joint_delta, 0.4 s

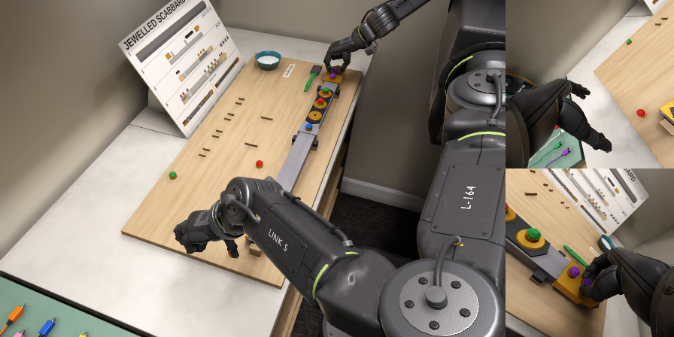R joints 84 97 -125 127 16 -33 71, 372 -386 64, 7 -3 -100, 100 1 7, 10, tips 13 27 104, 19 48 104, 6 51 106, -9 36 47, -18 35 43. L joints 78 89 -100 126 45 -46 55, 431 358 129, 0 0 -100, -100 -1 0, 81, tips 13 10 103, 20 -89 104, 5 -90 105, -8 -34 55, -17 -33 50. Torso joints 733. Base. Camera 190 703 744, 28 -64 -71, -93 -37 -3

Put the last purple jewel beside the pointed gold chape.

R499496497496496502505504t500498500i500502501m500501500r500500500l500500500 L498392514456484455558469t500478501i500519501m500517500l500500499 B500500500
